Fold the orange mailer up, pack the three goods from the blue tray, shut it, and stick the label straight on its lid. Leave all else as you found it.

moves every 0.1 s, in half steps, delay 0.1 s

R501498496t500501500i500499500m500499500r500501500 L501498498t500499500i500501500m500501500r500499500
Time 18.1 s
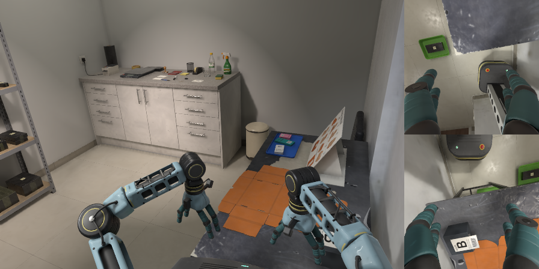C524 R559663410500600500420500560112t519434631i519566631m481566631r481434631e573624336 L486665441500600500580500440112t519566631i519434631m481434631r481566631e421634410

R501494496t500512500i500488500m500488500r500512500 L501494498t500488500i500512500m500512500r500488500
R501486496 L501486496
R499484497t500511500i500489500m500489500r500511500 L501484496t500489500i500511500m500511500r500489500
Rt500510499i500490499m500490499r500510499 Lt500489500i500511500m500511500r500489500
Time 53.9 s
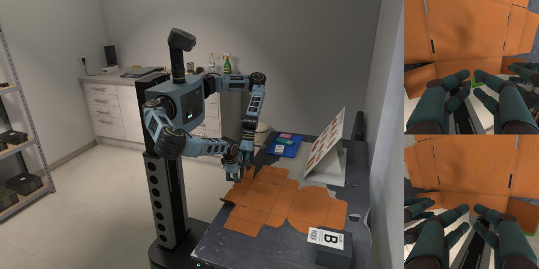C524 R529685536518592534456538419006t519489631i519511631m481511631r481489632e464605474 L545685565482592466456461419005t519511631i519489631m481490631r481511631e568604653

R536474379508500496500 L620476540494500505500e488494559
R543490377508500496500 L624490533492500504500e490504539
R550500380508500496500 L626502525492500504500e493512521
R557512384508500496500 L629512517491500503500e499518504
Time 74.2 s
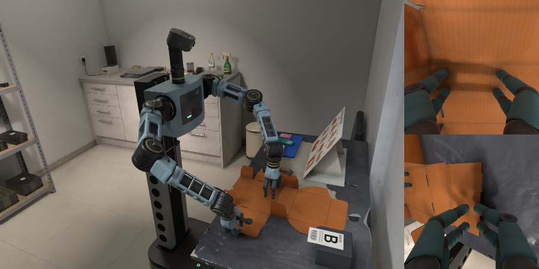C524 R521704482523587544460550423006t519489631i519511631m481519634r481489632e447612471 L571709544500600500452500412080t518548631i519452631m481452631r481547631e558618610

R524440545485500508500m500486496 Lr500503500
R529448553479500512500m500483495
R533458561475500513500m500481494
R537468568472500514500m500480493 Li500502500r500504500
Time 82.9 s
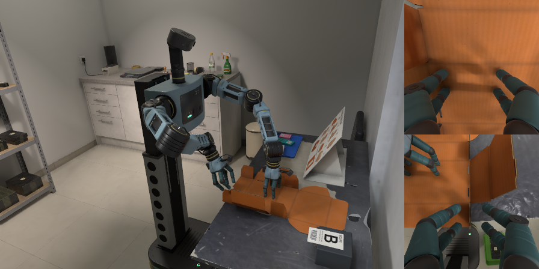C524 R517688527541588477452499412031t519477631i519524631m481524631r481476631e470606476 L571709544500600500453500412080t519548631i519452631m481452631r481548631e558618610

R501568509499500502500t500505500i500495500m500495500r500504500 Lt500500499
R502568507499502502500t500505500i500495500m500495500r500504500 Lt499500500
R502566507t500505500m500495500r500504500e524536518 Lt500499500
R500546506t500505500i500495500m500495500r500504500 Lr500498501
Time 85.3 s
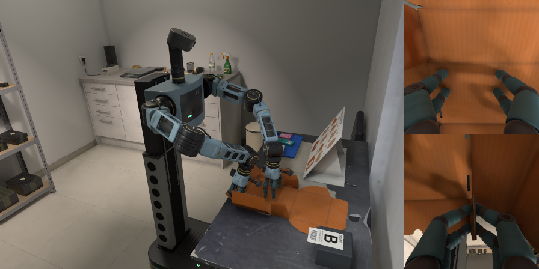C524 R526699522466593515454497411000t518496630i519507630m481507631r481495629e485611485 L571709544501600500453500412079t518548631i519452631m481452631r481548631e558618610

R526502491522500538500 Lt501499500
R520502496516500528500 Lr500496501
hold
hold
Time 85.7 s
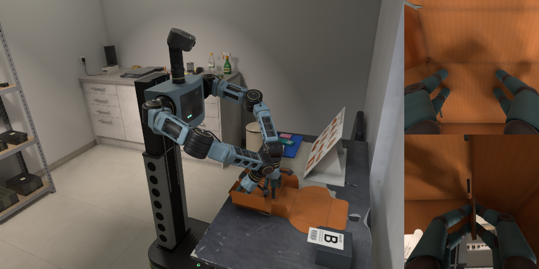C524 R529700521450583524454498411000t518496630i519507630m481507631r481495629e491617493 L571709544500600500453500412079t519547631i519452631m481452631r481548631e558618610

hold
Lt500499500
R503498503
Rt500516491i500476485m500475484r500521487
Rt500500499i500499500m500499500r500499500
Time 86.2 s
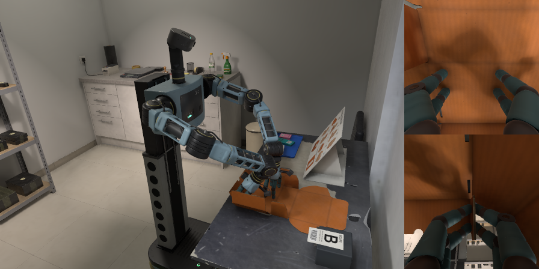C524 R529700521450583524454498411000t518495630i519508630m481507631r481494629e492617493 L571709544500600500453500412079t519547631i519452631m481452631r481548631e558618610

Rt500498500i500502500m500502500r500498500 Lr500496500
Rt500496500i500504500m500504500r500496500
Rt500489500i500511500m500510499r500489500 Lt499500500
Rt500474500i500524500m500524499r500476501
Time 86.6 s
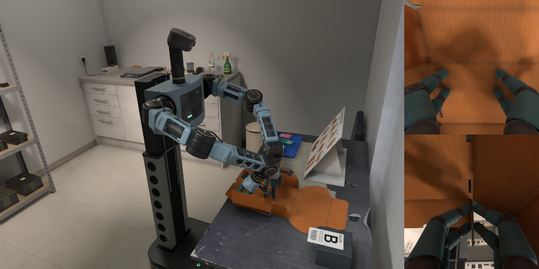C524 R530699521450583525454498411006t518490630i519512631m481512631r481490629e492617493 L571709544500600500453500412078t519547631i519452631m481452631r481548631e558618610

Rt500467500i500532500m500532499r500466501
Rt500464500i500537500m500537500r500461501 Lr500495501
Rt500476500r500473500 Lt500500501
Ri500520499
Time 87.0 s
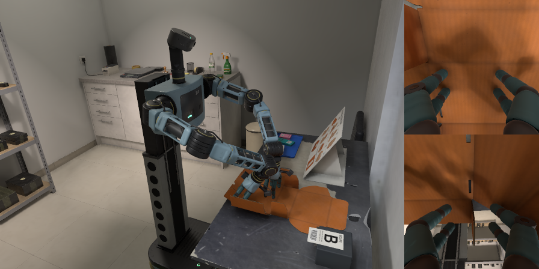C524 R530699521450583525454498411082t518450631i519548632m481548632r481452632e492617493 L571709544500600500453500412079t518547631i519453631m481453631r481548631e558618610

Ri500513498
Ri500509498
Rm500501500
Ri500503499
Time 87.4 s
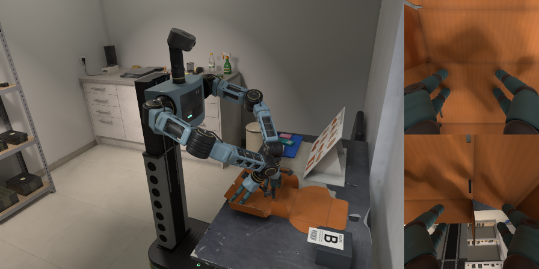C524 R530699521450583525454498411098t518446631i519560630m481554631r481446631e492617493 L571709544500600500453500412078t519547631i519453631m481453631r481547631e558618610

R504474489495504490500i500501500
R508428469486512472500i500499500e453428441
R504406468480530458500i500496501
R490422491476548455500i500495501
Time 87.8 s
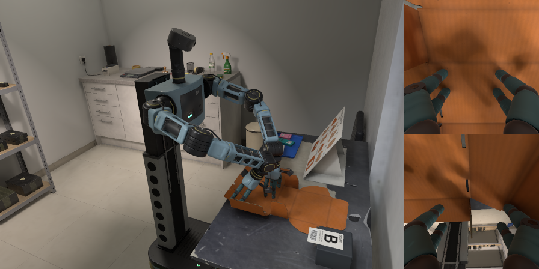C524 R531691518461590522449498414097t518446631i519559630m481555631r481446631e486609486 L571709544500600500453500412078t519547631i519453631m481453631r481547631e558618610

R478458524479566460500i500495501
R470486549482574465500 Lr500497500
R466498563485578466500
R461504570487580467500 Lt500500499
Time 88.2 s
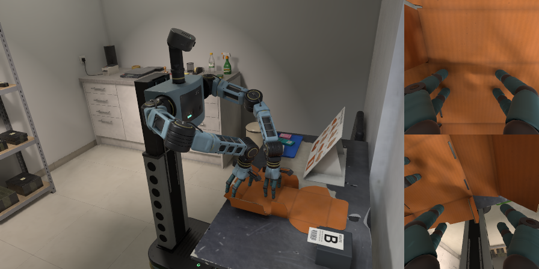C524 R527687524494598518417506444093t518446631i519555631m481555631r481446631e473601477 L571709544500600500453500412078t519547631i519453631m481453631r481546631e558618610

R461506572487580467500
R463508572487580467500
R465516566487580467500 Lr500498501
R469524559487582467500 Li500501500
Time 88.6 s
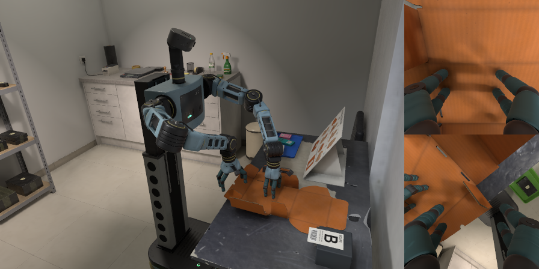C524 R522688534516598509404518479093t518446631i519555631m481555631r481446631e469601476 L571709544500600500453500412078t519547631i519453631m481453631r481546631e558618610

R476540545489582467500e536562520 Lm500502500r500499501
R484556531491584468500e541582530
R493568515493580468500e537590535
R501570503494574473500 Li500500501
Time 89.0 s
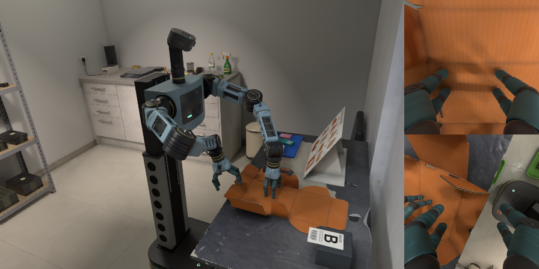C524 R519696539533594491409535522093t518446631i519555631m481555631r481446631e475613479 L571709544500600500453500412078t519547631i519453631m481453631r481547631e558618610

R518554491496556480500
R538530478497534491500 Lr500499501
R551502472500516500500
R550484474505504510500
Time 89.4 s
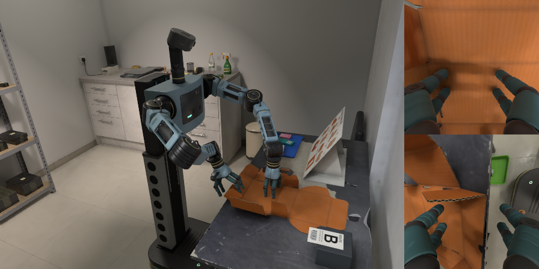C524 R523703536537591480420542543093t518446631i519555631m481555631r481446631e478620483 L571709544501600500453500412078t519547631i519453631m481453631r481547631e558618610

R541474477509500518500 Li500499501m500501501r500500501
R535474482512500523500
R533478483513500525500
R533484483515500526500m500498500 Li500499500
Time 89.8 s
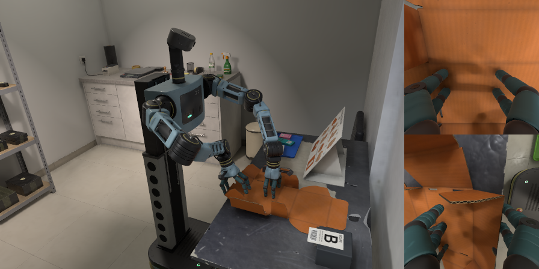C524 R529699533525596486416528546094t518446631i519557630m481557631r481446631e478615482 L571709544501600500453500412078t519547631i519453632m481453631r481546631e558618610

R533492483515500526500
R533498483515500526500i500497501m500496501e517484507 Lr500501500
R533506483513500525500i500496501m500495501
R533512483513500525500i500494501m500493501
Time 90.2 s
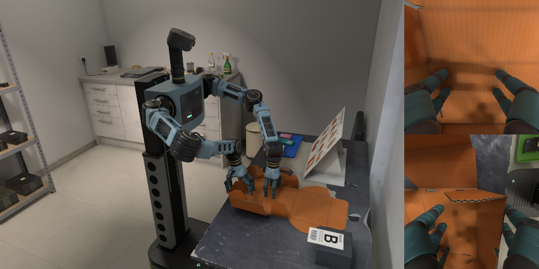C524 R534698530510599495413511547096t518446631i519558630m481559630r481446631e480613482 L571709544501600500453500412078t519547631i519453631m481453631r481547631e558618610

R530520484512500521500i500493502m500492502
R524530489511500518500i500493502m500491502 Li500498500
R517540493507500513500i500492502 Lm500500499r500501501
R509550497504500508500i500492502m500490502 Lm500499500
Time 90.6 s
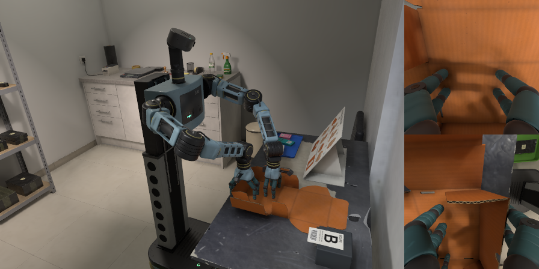C524 R537702529500600501412500548093t518446631i519555631m481556630r481446631e483615485 L571709544500600500453500412078t519547631i519453631m481453631r481547631e557618610

R503552499503500505500m500492502
R498554499i500495501
R498546499501500503500 Lr500502500
Ri500497501
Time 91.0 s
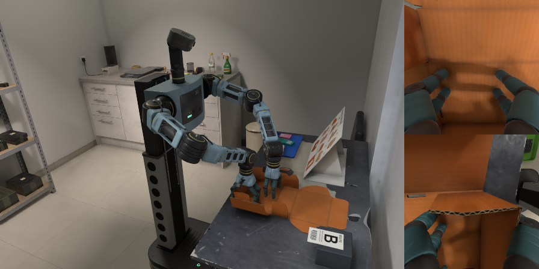C524 R536709529497600503412496548090t518446631i519552631m481552631r481446631e484619487 L571709544501600500453500412078t519547631i519453631m481453631r481547631e558618610

Rm500497501 Li500498499
R501520498i500499500m500498501
Rt500499500i500501500m500499501
Rm500500501 Li500501500
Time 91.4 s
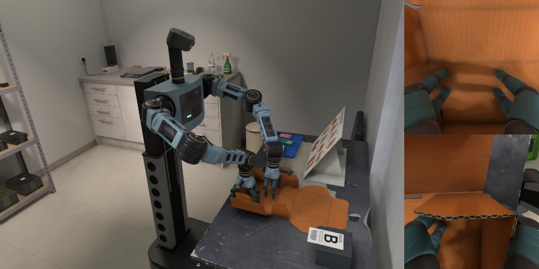C524 R536709529499600501412498548089t519447631i519551632m481552632r481446631e484619487 L571709544500600500453500412080t519547631i519451630m481453631r481548631e557619610

Rt500498501 L499506502t500493500i500507500m500506500r500495500
Ri500501500r500499501 L502468501t500487500i500514500m500512500r500488500
Ri500502500m500499500 L511422499t500487500i500513500m500512500
L536378492t500487500i500513500m500512500r500488500
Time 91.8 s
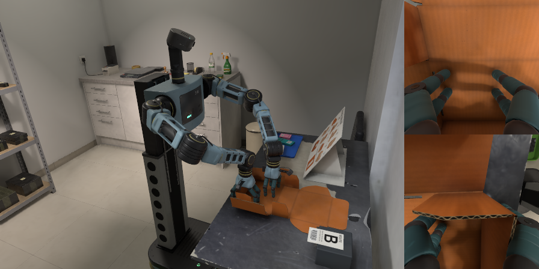C524 R537709529499600501412499548091t519446631i519553632m481553632r481445631e484619487 L572705544500600500453500412059t519536631i519461631m481462631r481540631e559616611

Rm500500499 L562366490t500488500i500512500m500512500r500488500
Rt500498500i500501499r500500499 L600396502503498505500t500488500i500512500m500512500r500488500
Rt500498500 L621438515505500510500t500496500i500511500m500512500r500488500
L598474520505500510500t500496500i500504500m500505500r500495500
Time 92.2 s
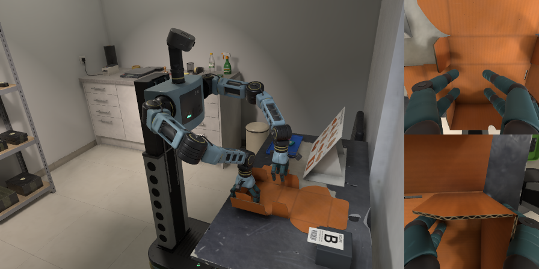C524 R537709529500600501412499548093t519446631i519555631m481554631r481445631e484619487 L585687544499600501453500412033t519524631i519474631m481474631r481527631e560609611

Rm500500501 L557492514t500497500i500504500m500505500r500495500
Rt500499500 Lt500494499i500509498m500509498r500490498
Lt500482493i500528489m500528488r500471488
Lt500495499i500507498m500508498r500492498
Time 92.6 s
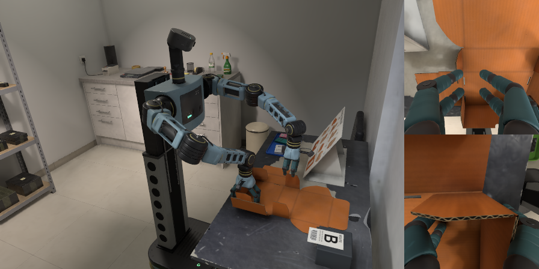C524 R537710529500600501412499548094t519444631i519555631m481555631r481445631e484619487 L592686546496600502453500412014t519516629i519485629m481486629r481515629e559610609

Rm500498500 Lt500505502i500494502m500493502r500506502
hold
Rt499500500
Ri500499501 L503504499
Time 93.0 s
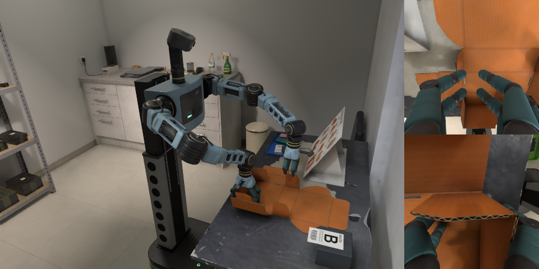C524 R537710529499600501412499548094t519444631i519555631m481555631r481445631e484619487 L592686546496600502453500412023t519520631i519481630m481481630r481519631e559610609

Li500498501
Rt500501501r500500501
Rr500501501
Rm500498501
hold
Ri500498501
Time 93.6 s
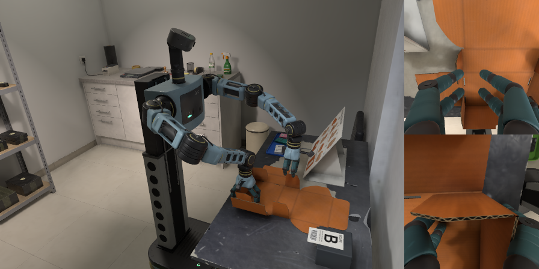C524 R537710529500600501412499548094t519445631i519555631m481554631r481445631e484619487 L592686546496600502453500412026t519521631i519479631m481479631r481520631e559611609

Rt500502500i500498500 L509502511502498501500
L525506533
Rt500502501 L533508542500496500500
hold
L512504514
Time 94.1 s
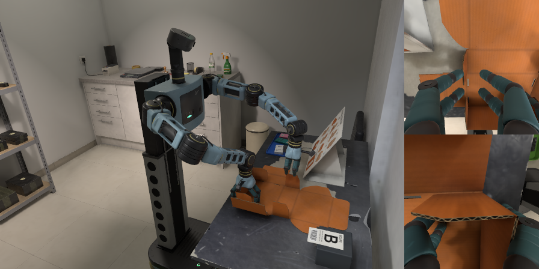C524 R537710529500600501412499548093t519445631i519554631m481554631r481446631e484619487 L595687550496600502454500411026t519521631i519479631m481479631r481520631e561611612

hold
hold
Rm500499500
Ri500501500 L500504500t500495500i500505500m500504500r500495500
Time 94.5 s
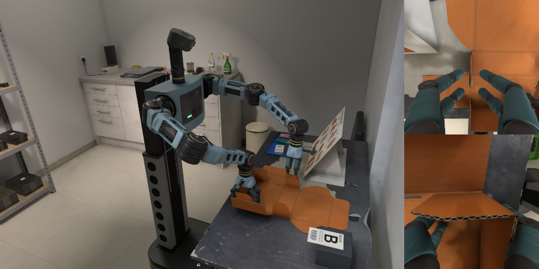C524 R537710529500600501412499548092t519445631i519554631m481554631r481446631e484619487 L596687551496600502454500411025t519521631i519479631m481479631r481520631e561611613

L500522500
Rt499502500 L500542500t500495500i500505500m500504500
L501560498t500495500i500505500m500504500r500495500
L499562497t500495500i500505500m500504500r500495500
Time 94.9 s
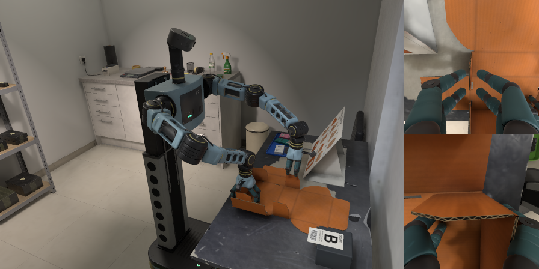C524 R537710529500600501412499548093t519445631i519555631m481554631r481446631e484619487 L596692551496600502454500411014t519515631i519484631m481484631r481515631e559614611

L501546498t500495500i500505500m500504500r500495500
L500526500500500500500t500495500i500505500m500504500r500495500
Rt499503501 Lt500495500i500505500m500504500r500495500
L500502500t500495500i500505500m500504500r500495500
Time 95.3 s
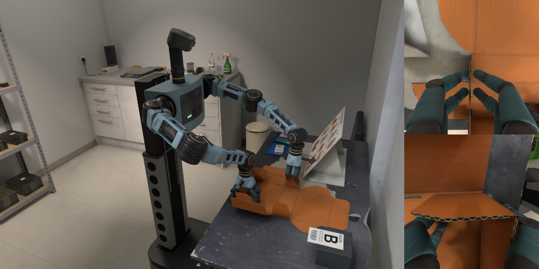C524 R537710529500600501412499548094t519445631i519555631m481554631r481446631e484619487 L596698551496600502454500411001t519508631i519490631m481489631r481509631e557618608

Lt500495500i500505500m500504500r500495500
Ri500499500 Lt500500499i500501500m500504500r500496500
Lt500498500i500503499m500501500r500499500
L500500500501500498500t500487493i500521488m500518490r500481489
L495498503495500488500t500475485i500537474m500534477r500466475
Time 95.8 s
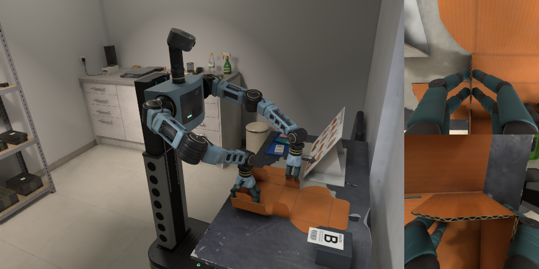C524 R537710529500600501412499548093t519445631i519554631m481554631r481446631e484619487 L596698551496600502454500411000t519506631i519492632m481491631r481506631e557618608

L487494507489500476500t500469476i500544460m500542463r500458461
L480490510483500467500t500470478r500459463e548444586
L475490513480500464500i500543461m500540464r500460463e539442575
L473490513480500464500e527446561
